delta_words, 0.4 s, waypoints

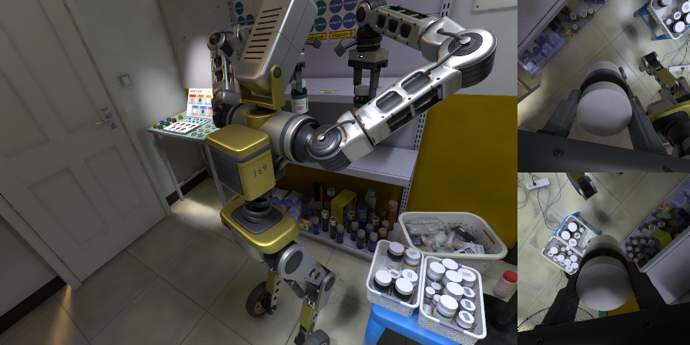R 296 245 774, 0 100 0, -35 0 94, 56. L 117 248 978, 1 100 0, 2 0 -100, 56. Base. Camera 1448, -8 53 84, 99 15 0

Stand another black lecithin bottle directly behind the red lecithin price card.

R up 1 tipaway 0 close 10 L left 1 up 1 away 1 close 10 B485498647
